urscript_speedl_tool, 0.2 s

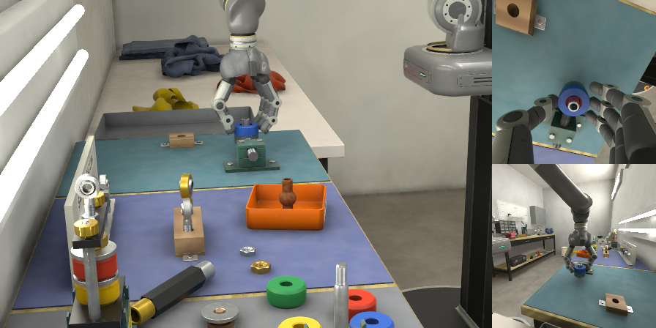R -14 469 1844, 0 100 0, 94 0 33, 54, tips 0 -40 176, 30 36 178, 0 37 179, -30 35 178. Camera 1399, -1 29 96, 100 3 0

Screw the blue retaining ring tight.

speedl(in_tool([0.003, -0.001, 0.000, 0.00, 0.00, 0.06]), a=5)
rq_move(175)
set_thumb([0.000, -0.032, 0.001])
set_index([0.000, -0.044, 0.003])
set_middle([0.000, 0.030, 0.001])
set_ring([0.000, -0.049, 0.001])
